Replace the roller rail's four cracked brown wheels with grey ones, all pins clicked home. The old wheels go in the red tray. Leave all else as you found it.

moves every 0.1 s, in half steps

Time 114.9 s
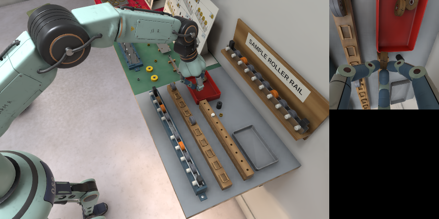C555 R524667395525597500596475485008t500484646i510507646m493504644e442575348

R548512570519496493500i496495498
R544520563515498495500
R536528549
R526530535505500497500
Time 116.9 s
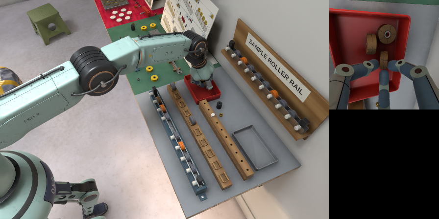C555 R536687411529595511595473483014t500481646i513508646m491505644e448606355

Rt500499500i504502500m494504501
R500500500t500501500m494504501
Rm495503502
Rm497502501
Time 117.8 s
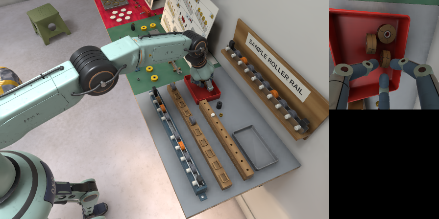C555 R536685411529595511595473483023t500480646i517510646m483510646e448605355

R494434489500500502500
R489432472497500506500
R478452443496500511500
R468480417493500517500
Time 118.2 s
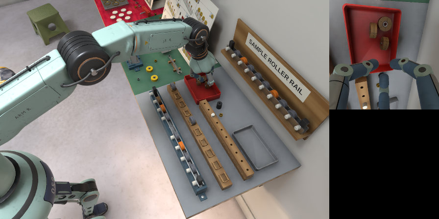C555 R533672404525596510596476484023t500480646i517510646m483510646e447590351

R464496406492500521500
R465502402492500521500
R464502404492500521500
R464502406492500521500
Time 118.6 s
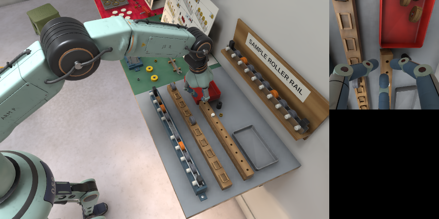C555 R525672383511599505598489485023t500480646i517510646m483510646e447577342

R467506413493500517500
R471508422493500515500
R478510441494500511500
R483514456
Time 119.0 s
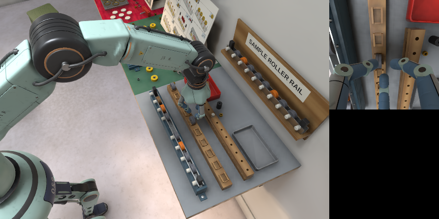C555 R518673367501600501599499485023t500480646i517510646m483510646e447571335

R492510478
R497504493500500502500
hold
R500500500
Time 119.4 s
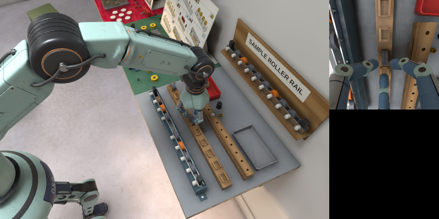C555 R517675364500600500599500485023t500480646i517510646m483510646e447570334

R500500500
R500508500
R502518502
R502520502
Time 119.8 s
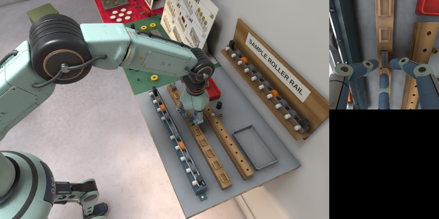C555 R517677364500600500599500485023t500480646i517510646m483510646e447571334

R502518500
R500516500
R500514500
hold
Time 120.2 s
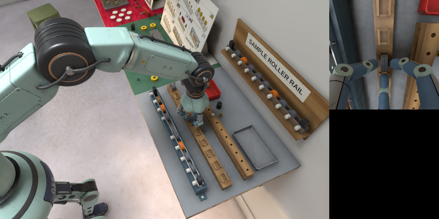C555 R517680364500600500599500485023t500480646i517510646m483510646e448573334

hold
Rt500504500i495497500m504498500
R500500500i492495500
Rt500504500i496497500m504498500
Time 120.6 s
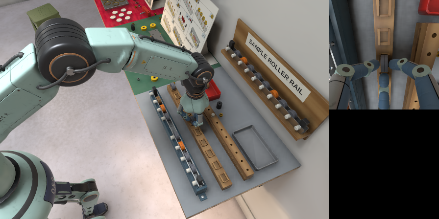C555 R517680364500600500599500485018t500483646i514508647m485508647e448573334

Rt500504500i495497500m504498500
Rt500499500i500500499m502499500
Rt500503499i494497498m504498498
Rt500506497i490494494m508495495
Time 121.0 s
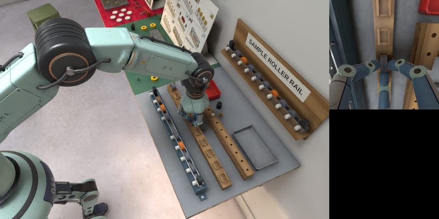C555 R517680364500600500599500485014t500484647i512507647m487508647e448573334

Ri491494496m507496496
Ri493495496
R500496500m504498498
R500490500i493494496
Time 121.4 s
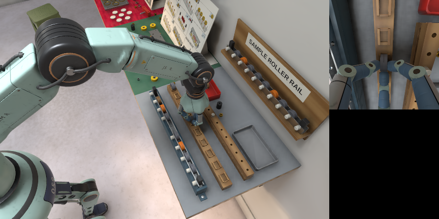C555 R517680364500600500599500485011t500485646i511507647m489506645e448573334

R500484500
R500480500
R500476500
R500474500t500506497i493493495m504498498
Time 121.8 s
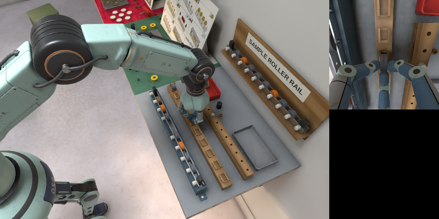C555 R517676364500600500599500485011t500485646i511507647m489506645e447571334

R500476500
R500478500t500507497i493492495
R500486500m504497498
hold
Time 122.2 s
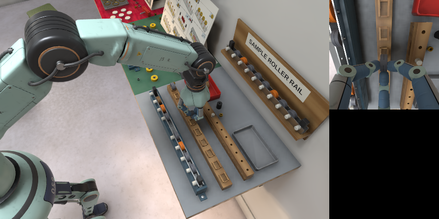C555 R517671364500600500599500485010t500485646i511507646m490506645e446569333

Rm505497498
Rt500508496i492492495
R498500500498500502500
R488494498487498506500i492491494
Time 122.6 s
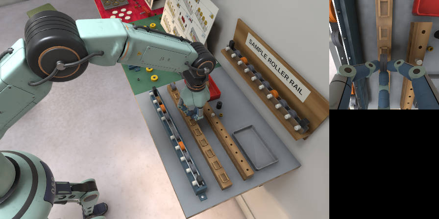C555 R517671364499600500599500485010t500485646i511506646m490505645e446569334

R477488494474496512500
R469486490467494514500t500508496i491490494m505497497
R469486490467494516500
R469486490467496516500
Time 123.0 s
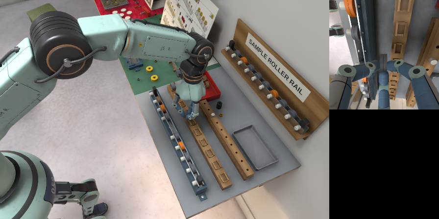C555 R511668361490597478599508488010t500485646i511506646m490505645e446573339

R469488490467496516500
R465494490467496514500
R461502489469496515500t500509495m504498498
R465512490480496511500
